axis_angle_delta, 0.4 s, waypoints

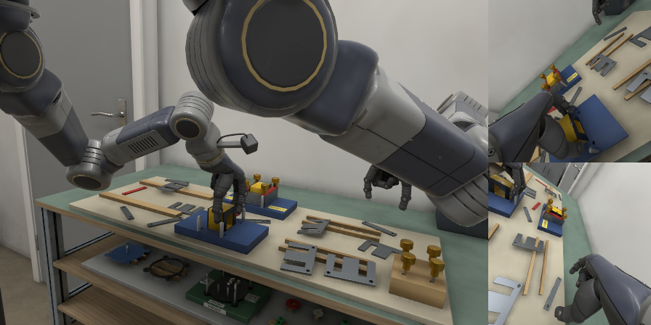R 609 -303 92, 0 0 -100, 44 90 0, 46, tips 15 5 124, 15 89 125, 6 44 74, -10 40 66, -21 39 60. L 392 -9 67, -2 1 -100, -100 2 2, 55, tips 16 -8 125, 24 -78 126, 7 -78 125, -10 -43 56, -22 -42 51. Base. Camera -166 -335 329, 86 45 -23, 47 -88 4

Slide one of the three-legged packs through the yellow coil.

right position: 0.0 0.0 0.0; gripper: 4.6; thumb: 0.0 0.0 0.0; index: 0.0 0.0 0.0; middle: 0.0 0.0 0.0; ring: 0.0 0.0 0.0; little: 0.1 0.0 0.0
left position: 0.0 0.1 0.8; rotation: 0.03 0.92 -0.40 0.1; gripper: 7.2; thumb: -0.1 0.4 -0.1; index: 0.0 -1.4 0.0; middle: 0.0 -1.2 0.0; ring: 0.0 0.3 0.8; little: 0.0 0.2 0.5
base: 0.0 0.0 0.0
